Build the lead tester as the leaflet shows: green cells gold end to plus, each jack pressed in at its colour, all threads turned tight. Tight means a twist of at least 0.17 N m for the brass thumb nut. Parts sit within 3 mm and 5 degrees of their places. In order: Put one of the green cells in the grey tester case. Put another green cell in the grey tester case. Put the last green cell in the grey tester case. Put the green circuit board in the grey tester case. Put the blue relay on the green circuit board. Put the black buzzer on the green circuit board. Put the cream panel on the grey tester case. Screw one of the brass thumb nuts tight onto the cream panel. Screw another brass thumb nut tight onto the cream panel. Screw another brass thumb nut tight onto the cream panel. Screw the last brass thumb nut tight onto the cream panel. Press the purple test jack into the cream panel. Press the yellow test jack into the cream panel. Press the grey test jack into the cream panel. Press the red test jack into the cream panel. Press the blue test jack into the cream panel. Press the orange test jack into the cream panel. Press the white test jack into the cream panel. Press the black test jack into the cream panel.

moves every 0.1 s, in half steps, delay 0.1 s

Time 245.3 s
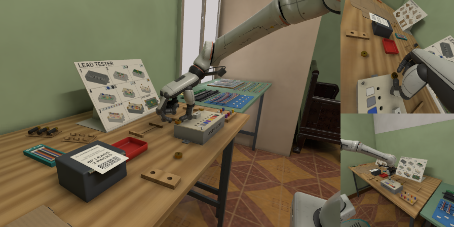C518 R504565425497600500404497472019t519535656i525590656m509561605r486557593l470555584e592467357

R512500455t509510498
R526502481t513512496
R538500527
R537500555t500501500
R525502562t498498501
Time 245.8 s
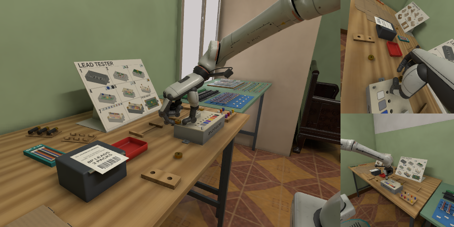C518 R510566423496600499404496472010t527545653i525591656m509561605r486557593l470555584e594467356

R507502553
R492500539i500490498
R472500499i501490497
R461498467i500497499
R466496446i500501500
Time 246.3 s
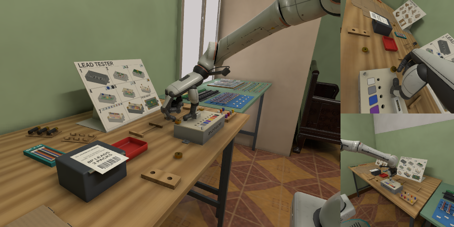C518 R507566429497600498404496472012t525542654i525590656m509561605r486557593l470555584e591468360

R480496438
R497498445
R511500457t508510498
R517502493t510513496
R523500533t503506498
